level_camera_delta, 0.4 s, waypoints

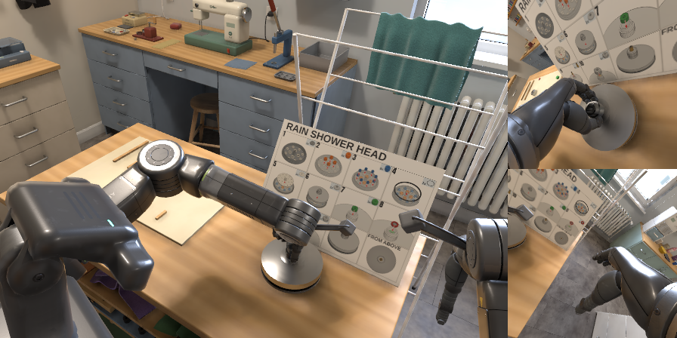R 331 494 372, 0 100 0, 55 0 84, 96, tips 15 -12 123, 21 106 124, 4 106 125, -13 107 122, -28 104 102. L 118 682 615, 0 100 0, -4 0 -100, 29, tips 16 -24 124, 24 -68 125, 7 -68 125, -10 -43 56, -22 -42 51. Base. Camera 748, 2 58 81, 100 -3 0

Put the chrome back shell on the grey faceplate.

R500500500500500500500 L500502501500541500485t501485496i498507498m500506498r500500500l500500500 B500500500
